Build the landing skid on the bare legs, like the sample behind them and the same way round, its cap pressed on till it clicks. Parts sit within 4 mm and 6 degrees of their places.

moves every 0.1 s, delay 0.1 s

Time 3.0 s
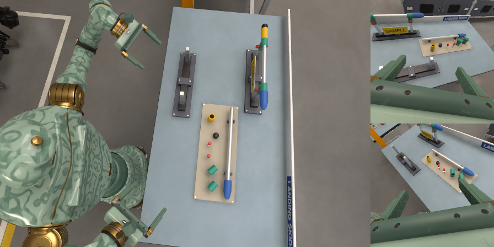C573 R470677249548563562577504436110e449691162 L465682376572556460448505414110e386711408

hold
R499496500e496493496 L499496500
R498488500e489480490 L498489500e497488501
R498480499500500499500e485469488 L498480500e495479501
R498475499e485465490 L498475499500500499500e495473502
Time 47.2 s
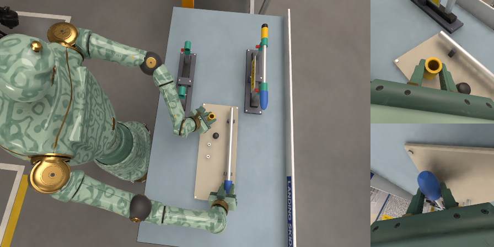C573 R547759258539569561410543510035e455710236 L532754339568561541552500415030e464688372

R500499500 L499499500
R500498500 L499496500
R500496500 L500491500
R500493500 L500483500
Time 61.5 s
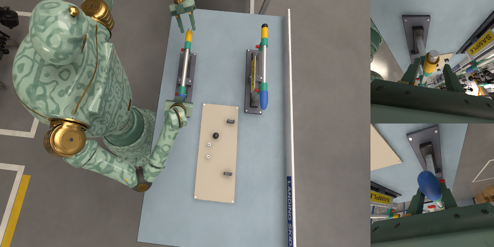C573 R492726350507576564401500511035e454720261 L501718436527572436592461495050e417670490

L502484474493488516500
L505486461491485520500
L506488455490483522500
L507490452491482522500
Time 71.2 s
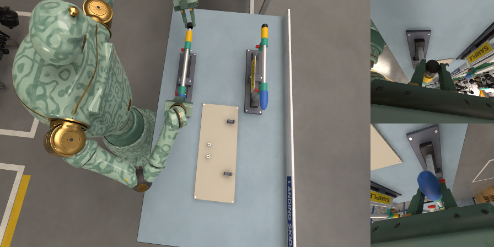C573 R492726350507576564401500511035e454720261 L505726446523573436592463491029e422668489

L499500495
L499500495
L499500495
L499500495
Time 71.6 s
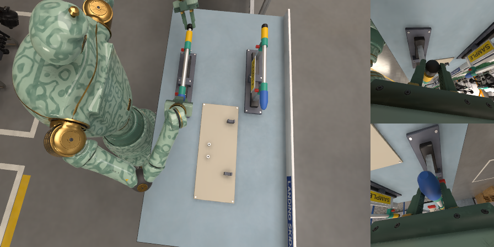C573 R492726350507576564401500511035e454720261 L504726443523573435592463491029e423668489

L500500495
L500500495
L499500495
L499500495
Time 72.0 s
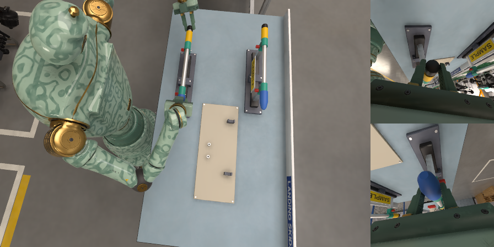C573 R492726350507576564401500511035e454720261 L504726441523573435592463491029e423668489

L499499495
L499499495
L499500494
L499500492
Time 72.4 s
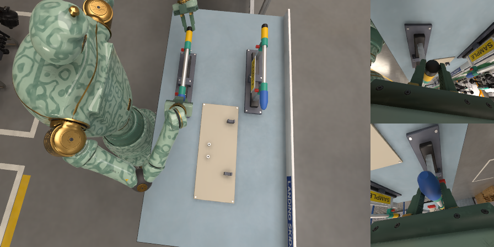C573 R492726350507576565401499511035e453720261 L504726440523573436592463491029e423668489

L499500491
L499500489
R500499500501500500500 L500500500
hold
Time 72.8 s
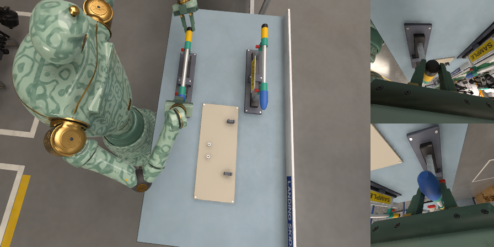C573 R492726349507576565401499511035e453720261 L504725440523573436592463491029e423668489

R500500501 L500501501500500500500
hold
hold
hold
hold
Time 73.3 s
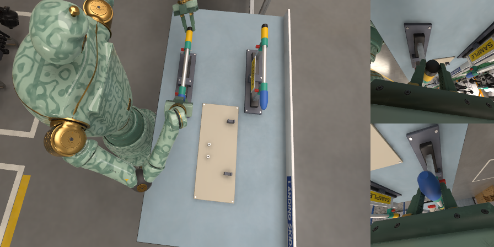C573 R492726350507576565401499511035e453720261 L504726440523573435592463491029e423668489

L500500501
hold
L500499502
hold
hold
L500500500
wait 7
R500499499501500500522 L500500500500500500522
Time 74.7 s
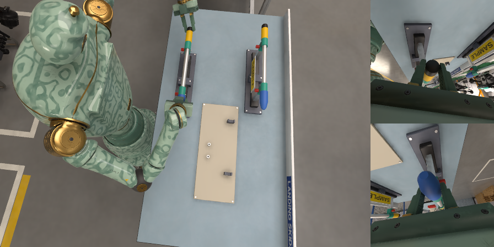C573 R492727350507576565401499511035e453720261 L504726440523573435592463491029e423668489

R500499500500500500500
hold
R499500500
hold
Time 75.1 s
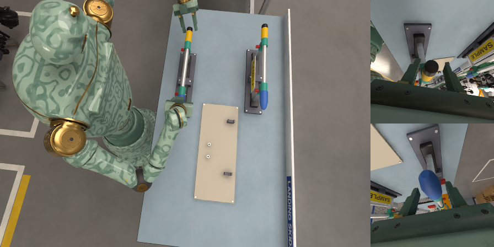C573 R492726350507576565401499511057e453720261 L504726440523573435592463491051e423668489

R499498498 L499497502
R499495496 L498494505
R499490492 L496490510
R499484488 L494485513
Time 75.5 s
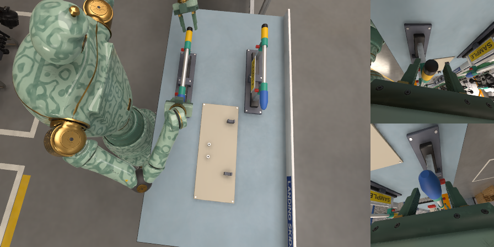C573 R492725348507576565401499512057e454718259 L504724442523573435592463491051e421668489

R496475483 L492477511
R492464479 L488470506
R490461480e507474481 L485467502
R490464484 L484467501
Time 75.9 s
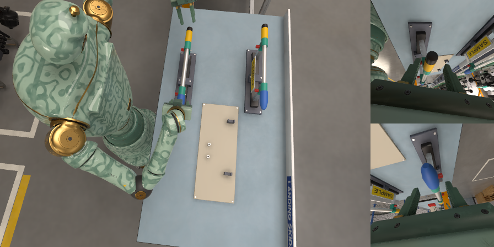C573 R490713341507576565401500512057e456709251 L500714446523573436592463491051e415664489

R492472489500499500500 L487474502
R494482493 L491482502
R497491496 L495490501
R499496499
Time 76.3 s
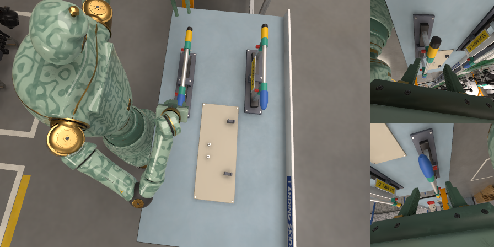C573 R487703336507576564401500511057e457703247 L495704446523573436592463491051e410662489

hold
hold
hold
hold
